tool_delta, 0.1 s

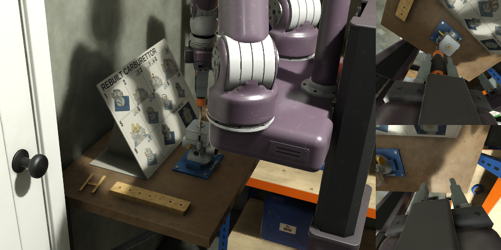R 139 680 1517, 0 100 -1, 18 1 98, 50. L 51 588 1275, -1 100 -1, -7 1 100, 32. Base. Camera 852, 1 48 88, 100 -3 0

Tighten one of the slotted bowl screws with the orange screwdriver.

R500500500 L500500501500499538491 B500500500
